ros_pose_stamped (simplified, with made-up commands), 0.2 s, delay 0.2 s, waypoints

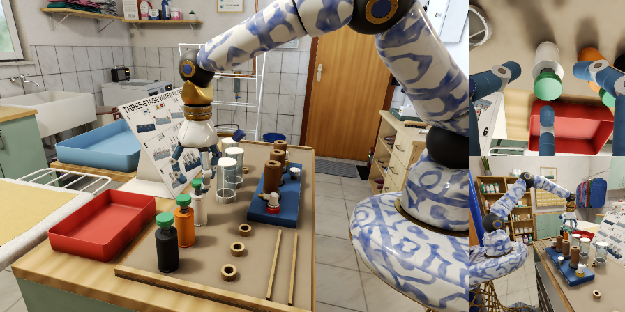R 584 88 129, 0 0 -100, 36 93 0, 61, tips 0 -39 146, 33 20 146, -33 20 146. Base. Camera 348 620 422, 25 -89 -37, -96 -28 2
pose: {position: {x: 0.5838, y: 0.0880, z: 0.1289}, orientation: {x: 0.184, y: 0.983, z: 0.001, w: 0.002}}
gripper: {position: 0.0613}
thumb: {thumb_x: 0.0000, thumb_y: -0.0385, thumb_z: 0.1460}
index: {index_x: 0.0334, index_y: 0.0196, index_z: 0.1464}
middle: {middle_x: -0.0335, middle_y: 0.0196, middle_z: 0.1463}
base: {forward: 0.0000, left: 0.0000, turn_left: 0.000}

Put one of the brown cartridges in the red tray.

pose: {position: {x: 0.5607, y: 0.0604, z: 0.1689}, orientation: {x: 0.228, y: 0.974, z: 0.001, w: 0.002}}
gripper: {position: 0.0606}
thumb: {thumb_x: 0.0000, thumb_y: -0.0379, thumb_z: 0.1459}
index: {index_x: 0.0331, index_y: 0.0196, index_z: 0.1463}
middle: {middle_x: -0.0336, middle_y: 0.0197, middle_z: 0.1462}
base: {forward: 0.0001, left: 0.0005, turn_left: 0.000}
